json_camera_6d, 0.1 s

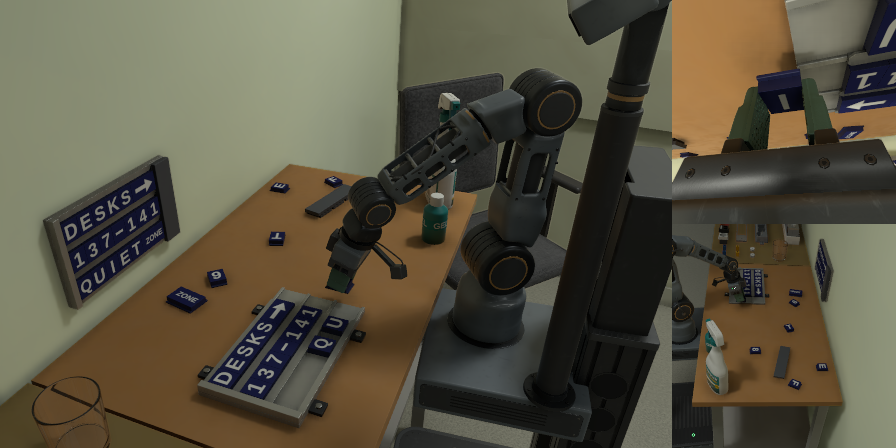R 11 107 1095, -28 77 57, -40 45 -80, 33. Base. Camera 690, 0 -87 -49
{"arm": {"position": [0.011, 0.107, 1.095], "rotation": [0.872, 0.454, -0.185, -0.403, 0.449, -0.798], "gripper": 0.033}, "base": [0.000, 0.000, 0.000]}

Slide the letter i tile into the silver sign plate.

{"arm": {"position": [0.018, 0.131, 1.064], "rotation": [0.882, 0.438, -0.174, -0.382, 0.450, -0.807], "gripper": 0.024}, "base": [0.000, 0.000, 0.000]}
